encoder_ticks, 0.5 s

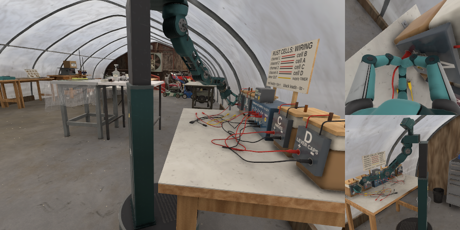R joints -26 40 46 6 -42 101, 686 221 70, 64 -31 -70, -15 -95 28, 1, tips 0 -11 137, 5 3 133, -10 6 138. Torso joints 710. Base. Camera -249 -925 327, 32 91 -25, 95 -32 2
1747,2501,2571,2118,1568,3201,1,0,-11,137,5,3,133,-10,6,138,710,0,0,2048

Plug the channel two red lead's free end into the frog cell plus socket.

1746,2493,2585,2106,1568,3211,0,0,-2,131,-1,-1,129,2,-1,128,710,0,0,2047
